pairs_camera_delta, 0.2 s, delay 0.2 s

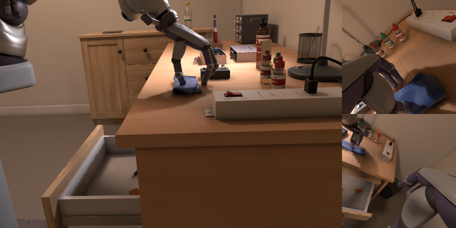R -338 -185 540, 5 95 32, 93 7 -36, 106, tips 16 -12 136, 28 115 137, 6 116 138, -18 116 134. L 60 -89 780, 5 95 32, -99 1 13, 40, tips 16 -23 137, 25 -79 138, 5 -79 138, -14 -79 134. Camera 942, -5 -95 -32

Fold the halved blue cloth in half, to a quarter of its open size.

L: position x=-4 y=+0 z=+1 grip=-21 thumb thumb_x=+2 thumb_y=-19 thumb_z=-4 index index_x=-1 index_y=+11 index_z=-2 middle middle_x=+0 middle_y=+7 middle_z=-1 ring ring_x=+0 ring_y=+7 ring_z=+0
